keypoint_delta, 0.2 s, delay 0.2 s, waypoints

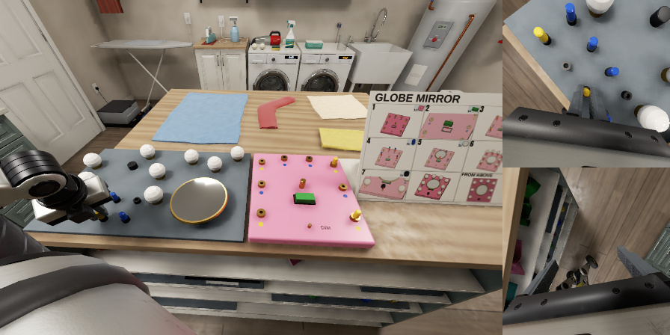R 464 335 -66, 15 98 9, 53 0 -85, 110. L -386 409 270, -21 94 27, 80 0 60, 12. Base. Head 28 43. Camera 1351, 0 68 73, 100 0 0

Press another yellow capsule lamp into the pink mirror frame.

R500500500500500500500500500 L502484501490500493510500507 B500500500
